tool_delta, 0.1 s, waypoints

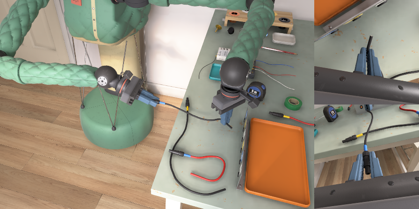R -14 730 792, 89 36 -27, -29 0 -96, 14. L 235 720 680, 2 100 -3, -84 0 -54, 5. Camera 761, 0 69 73, 100 1 0

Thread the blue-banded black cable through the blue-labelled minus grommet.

R500501499501499499486 L487476499502497433495
